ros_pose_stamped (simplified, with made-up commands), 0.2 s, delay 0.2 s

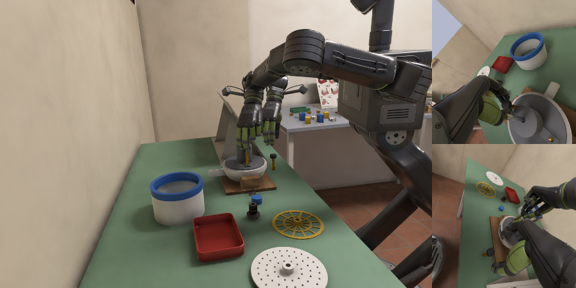R 371 -12 126, 1 0 -100, 44 90 1, 68, tips 15 5 124, 24 89 126, 6 89 126, -10 40 66, -22 39 59. L 479 118 147, -1 1 -100, -30 -95 -1, 17, tips 16 -30 124, 24 -61 125, 7 -62 125, -10 -43 56, -22 -41 51. Base. Camera 519 1033 457, 6 -95 -31, -100 -4 -7
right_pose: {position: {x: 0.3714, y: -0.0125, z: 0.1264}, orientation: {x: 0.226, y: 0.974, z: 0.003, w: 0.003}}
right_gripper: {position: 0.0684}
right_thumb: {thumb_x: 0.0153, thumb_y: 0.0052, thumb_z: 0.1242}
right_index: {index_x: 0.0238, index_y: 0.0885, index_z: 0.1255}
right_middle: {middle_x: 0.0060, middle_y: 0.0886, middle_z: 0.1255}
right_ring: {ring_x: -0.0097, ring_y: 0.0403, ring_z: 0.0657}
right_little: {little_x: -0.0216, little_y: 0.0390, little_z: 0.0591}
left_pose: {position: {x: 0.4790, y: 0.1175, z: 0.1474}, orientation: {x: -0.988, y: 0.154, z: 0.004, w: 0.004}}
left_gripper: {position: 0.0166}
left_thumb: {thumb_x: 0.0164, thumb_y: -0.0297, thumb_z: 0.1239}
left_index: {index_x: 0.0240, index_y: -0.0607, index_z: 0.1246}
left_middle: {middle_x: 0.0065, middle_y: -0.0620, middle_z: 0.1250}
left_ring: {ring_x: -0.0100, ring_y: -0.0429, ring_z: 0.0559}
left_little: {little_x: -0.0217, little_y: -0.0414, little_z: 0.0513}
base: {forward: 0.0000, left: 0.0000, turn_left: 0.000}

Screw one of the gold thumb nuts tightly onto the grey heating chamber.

right_pose: {position: {x: 0.3717, y: -0.0124, z: 0.1263}, orientation: {x: 0.226, y: 0.974, z: 0.002, w: 0.003}}
right_gripper: {position: 0.0682}
right_thumb: {thumb_x: 0.0153, thumb_y: 0.0053, thumb_z: 0.1242}
right_index: {index_x: 0.0239, index_y: 0.0879, index_z: 0.1255}
right_middle: {middle_x: 0.0060, middle_y: 0.0884, middle_z: 0.1255}
right_ring: {ring_x: -0.0097, ring_y: 0.0402, ring_z: 0.0657}
right_little: {little_x: -0.0212, little_y: 0.0391, little_z: 0.0584}
left_pose: {position: {x: 0.4773, y: 0.1175, z: 0.1443}, orientation: {x: -0.928, y: 0.373, z: -0.005, w: -0.002}}
left_gripper: {position: 0.0020}
left_thumb: {thumb_x: 0.0174, thumb_y: -0.0496, thumb_z: 0.1171}
left_index: {index_x: 0.0224, index_y: -0.0525, index_z: 0.1219}
left_middle: {middle_x: 0.0059, middle_y: -0.0503, middle_z: 0.1203}
left_ring: {ring_x: -0.0101, ring_y: -0.0432, ring_z: 0.0556}
left_little: {little_x: -0.0213, little_y: -0.0414, little_z: 0.0513}
base: {forward: -0.0001, left: 0.0000, turn_left: 0.000}
